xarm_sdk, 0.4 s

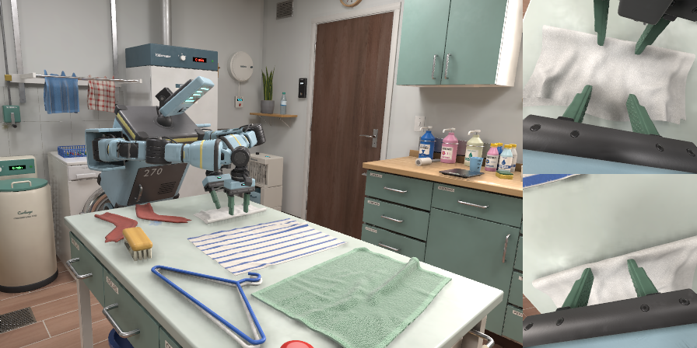R 646 -13 883, -3 0 -100, -17 -99 0, 55. L 550 4 883, 59 -9 -80, -17 -99 -1, 55. Base. Camera 1631 -963 1300, -66 72 -20, 73 68 3
right.set_servo_cartesian([646.1, -13.5, 883.3, 180.0, 1.7, -9.7])
right.set_gripper_position(423)
left.set_servo_cartesian([550.1, 3.9, 883.2, -178.9, -36.4, -10.2])
left.set_gripper_position(427)
base.move(0.0, 0.0, 0.0)

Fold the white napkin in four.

right.set_servo_cartesian([645.9, -13.2, 879.5, 179.9, 1.7, -9.7])
left.set_servo_cartesian([549.9, 3.5, 880.7, -179.0, -36.4, -10.2])
base.move(-0.2, -0.1, 0.0)
